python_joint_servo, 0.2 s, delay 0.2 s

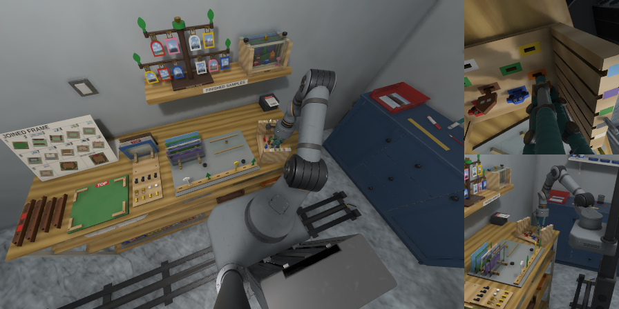R joints 64 -32 55 102 3 39 24, 431 -282 67, -8 19 -98, -97 -23 3, 11. Torso joints 863. Camera 5 145 864, 51 -18 -84, -34 -94 0
arm.servo_j([1.114, -0.567, 0.962, 1.773, 0.053, 0.680, 0.414])
arm.gripper.move(0.011)
torso.move(0.863)

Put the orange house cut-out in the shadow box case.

arm.servo_j([1.111, -0.564, 0.979, 1.763, 0.057, 0.674, 0.412])
arm.gripper.move(0.000)
